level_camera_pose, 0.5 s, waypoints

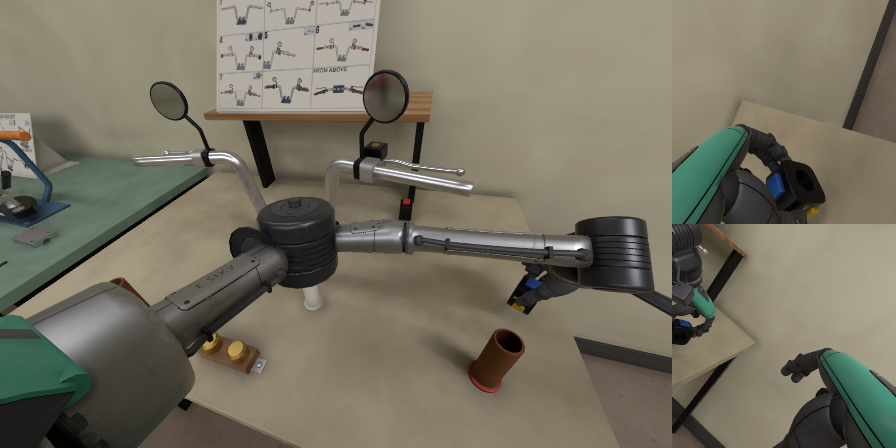R 513 255 18, 3 89 46, 6 -46 89, 93, tips 15 -7 125, 24 100 125, 6 101 125, -10 40 66, -21 39 60. L 314 391 270, -17 97 20, -75 0 -66, 44, tips 15 -16 124, 23 -75 125, 6 -75 125, -10 -42 57, -22 -41 52. Base. Head 26 29. Camera 470, -5 62 78, 100 8 0
R628564255503589546506454589093t500500500i500500500m500500500r500500500l500500500 L579598317483597520425500434044t500500500i500500500m500500500r500500500l500500500 B500500500 E500500

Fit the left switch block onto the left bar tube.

R628564255504589546506454589093m500501500r500500499 L554573315483597520425500434029t503467491i498518496m500517495r499499499
